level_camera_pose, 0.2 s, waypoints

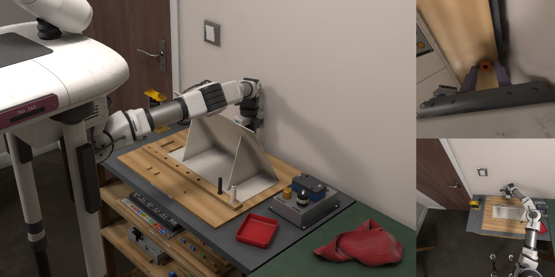R 151 986 1690, 0 100 0, 76 0 65, 38. Base. Camera 1018, 0 50 87, 100 0 0
R538746672500600500576500565038 B500500500

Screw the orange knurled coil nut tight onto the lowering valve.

R538748672500600500576500565038
